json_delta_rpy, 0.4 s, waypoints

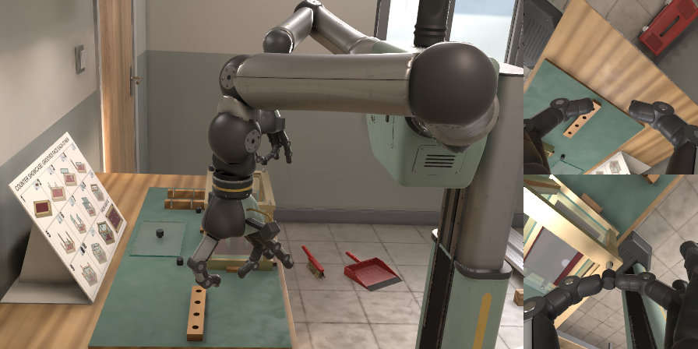R 357 -279 209, 0 1 -100, -71 -70 -1, 11, tips 0 -17 129, 23 78 145, 0 11 130, -23 77 145. L 457 385 219, 0 -1 -100, 82 57 0, 34, tips 0 27 129, 23 -102 129, 0 -25 131, -23 -100 131. Base. Camera 476 1161 656, -7 -95 -32, -100 6 5

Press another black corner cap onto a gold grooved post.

{"right": {"position": {"x": 0.9, "y": -0.6, "z": -5.7}, "rotation": {"roll": 0.8, "pitch": -0.8, "yaw": 0.0}, "grip": 0.00, "thumb": {"thumb_x": 0.0, "thumb_y": 5.5, "thumb_z": -2.7}, "index": {"index_x": 0.0, "index_y": 0.5, "index_z": -0.1}, "middle": {"middle_x": 0.0, "middle_y": -8.8, "middle_z": -4.6}, "ring": {"ring_x": 0.0, "ring_y": 0.1, "ring_z": -0.1}}, "left": {"position": {"x": 0.0, "y": 0.0, "z": -0.1}, "thumb": {"thumb_x": 0.0, "thumb_y": 0.4, "thumb_z": 0.0}, "index": {"index_x": 0.0, "index_y": 0.4, "index_z": 0.3}, "middle": {"middle_x": 0.0, "middle_y": -0.3, "middle_z": -0.1}, "ring": {"ring_x": 0.0, "ring_y": -3.9, "ring_z": -3.9}}, "base": {"forward": 0.0, "left": 0.1, "turn_left": 0.0}}
